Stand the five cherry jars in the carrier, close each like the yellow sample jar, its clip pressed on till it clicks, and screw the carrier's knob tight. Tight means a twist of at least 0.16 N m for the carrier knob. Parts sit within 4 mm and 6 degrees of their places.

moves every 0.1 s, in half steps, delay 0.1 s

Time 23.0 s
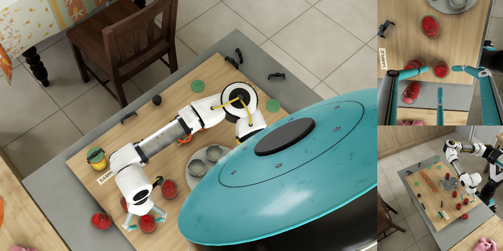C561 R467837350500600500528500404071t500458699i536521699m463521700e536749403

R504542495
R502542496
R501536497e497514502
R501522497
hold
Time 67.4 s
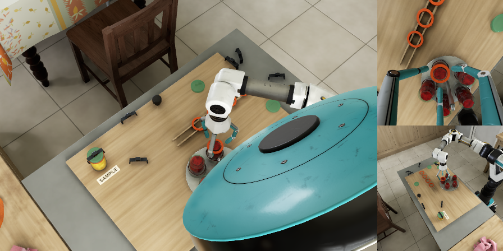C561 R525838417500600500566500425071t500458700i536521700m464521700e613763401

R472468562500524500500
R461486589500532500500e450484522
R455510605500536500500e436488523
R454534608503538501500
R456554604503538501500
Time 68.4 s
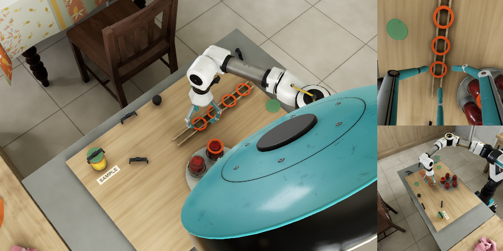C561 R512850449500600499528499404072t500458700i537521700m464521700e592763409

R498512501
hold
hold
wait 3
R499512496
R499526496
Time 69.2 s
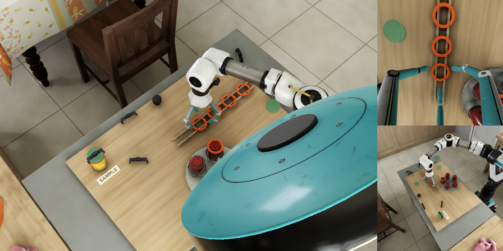C561 R512853450500600500525500403072t500458700i537521700m464521700e591765409

R499538496
R501540497
R501530497
R501514497
hold
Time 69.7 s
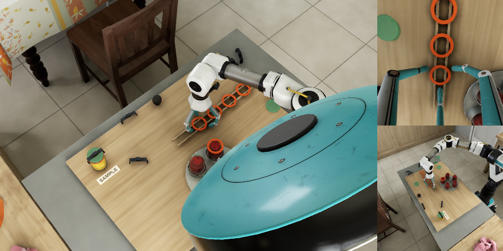C561 R512859450500600500525500403072t500458700i537521700m464521700e590768410

hold
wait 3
Rt500505500i496497500m504497500
hold
Rt500505500i495498500m504497500
hold
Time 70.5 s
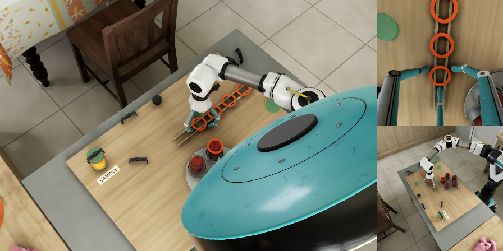C561 R512860450500600500525500403064t500462700i534519700m466519700e590768410

Rt500502500i498499500m502499500
Rt500502500i498498500m502499500
R498490497t500501500i499499500
R498480497e497490499
R486462490500504500500
R468442481500510500500
R451426463500516500500
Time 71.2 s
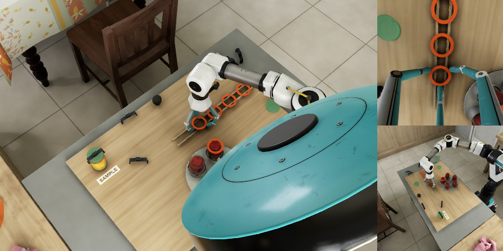C561 R511858450500600500525500403058t500465700i531518700m469518700e590766410

R444418441500520500500
R451418420500522500500
R462422403500522500500
R473432391500524500500m501500500
R484442383500524500500e510470493
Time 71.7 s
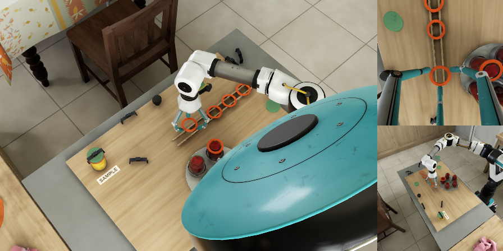C561 R502843438500600500511500401058t500465700i531518700m469518700e586760410

R498454379500524500500
R512466374498522501500
R528484380497522499500
R542502395497520499500
R549514419497518499500i499500500
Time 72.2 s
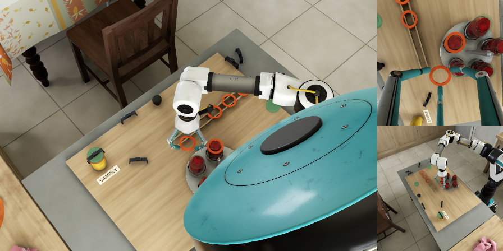C561 R501834414499600501495501400058t500465700i531518700m469518700e591755408

R544518447499514498500
R530516470
R516510484499504498500
hold
hold
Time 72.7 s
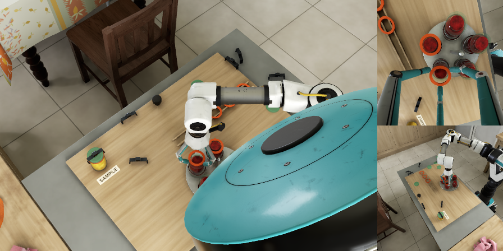C561 R509837403500600500486500401058t500465700i531518700m469518700e597757406

hold
hold
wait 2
R499506498m501499500
R499516498
R499524498
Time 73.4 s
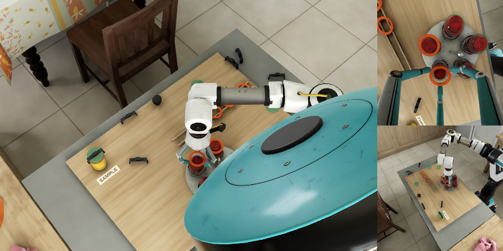C561 R509838403500600500485500401058t500465700i531518700m469518700e598758406

R499524498
R501516497m501499499
Re504498499
hold
Rm501500500
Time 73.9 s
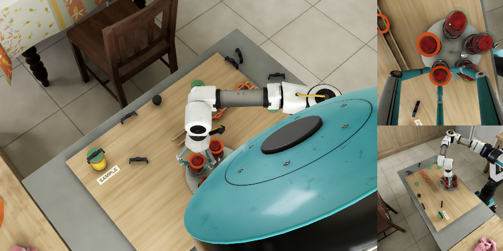C561 R509842403500600500485500401058t500465700i531518700m470517699e597759407

hold
hold
Rt500494500i505502500m496502500
Rt500492499i506503499m494503500
Rt500495499
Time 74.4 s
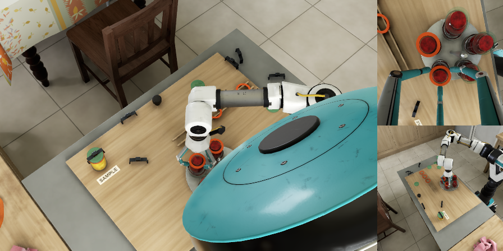C561 R509842403500600500485500401060t500463700i532518700m469518699e597758407

Rt500499500i501501500m498501500
R498496497
R498492497
R499488498
R501484497
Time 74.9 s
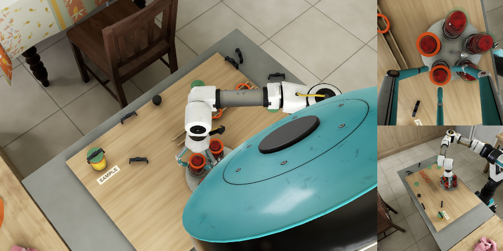C561 R509842403500600500485500401070t500458699i536521700m464520699e597758407

R501482497
R501480497
R499484498
R499488498
hold
